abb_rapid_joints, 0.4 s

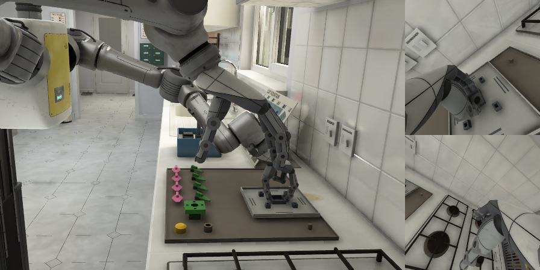R joints 66 108 -70 101 -88 48 -155, 547 -526 302, 0 0 -100, 98 -18 0, 104, tips 9 -10 133, 25 112 135, 6 113 135, -11 113 131. L joints 75 10 -90 62 43 -60 86, 762 -101 39, 0 0 -100, -100 1 0, 35, tips 15 -26 133, 25 -77 135, 7 -77 135, -11 -44 64. Torso joints 850. Base. Camera 434 -1070 479, 10 96 -25, 100 -9 3
T_ROB_R: MoveAbsJ [65.9,108.4,-69.7,101.4,-88.4,48.5,-154.6], vmax, fine, tool0;
T_ROB_R: g_MoveTo 103.7;
T_ROB_R: Set_thumb [8.8,-10.0,133.1];
T_ROB_R: Set_index [24.9,112.2,134.9];
T_ROB_R: Set_middle [6.5,112.7,135.3];
T_ROB_R: Set_ring [-11.4,113.1,131.3];
T_ROB_L: MoveAbsJ [75.5,9.9,-90.1,61.5,42.7,-59.8,85.7], vmax, fine, tool0;
T_ROB_L: g_MoveTo 34.7;
T_ROB_L: Set_thumb [14.6,-25.8,133.4];
T_ROB_L: Set_index [25.4,-76.6,135.1];
T_ROB_L: Set_middle [6.8,-76.7,134.9];
T_ROB_L: Set_ring [-10.6,-44.0,63.6];
Set_torso [850.2];
Set_base [0.0,0.0,0.0];

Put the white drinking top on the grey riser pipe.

T_ROB_R: MoveAbsJ [66.0,108.6,-69.7,101.7,-88.6,48.5,-154.4], vmax, fine, tool0;
T_ROB_R: Set_middle [6.5,112.7,135.4];
T_ROB_L: MoveAbsJ [77.5,23.1,-87.7,81.0,43.6,-66.0,88.3], vmax, fine, tool0;
T_ROB_L: g_MoveTo 20.1;
T_ROB_L: Set_thumb [15.5,-49.5,127.1];
T_ROB_L: Set_index [24.2,-64.3,132.6];
T_ROB_L: Set_middle [6.1,-65.1,131.4];
T_ROB_L: Set_ring [-10.6,-46.0,60.8];
Set_base [0.0,-0.1,0.0];
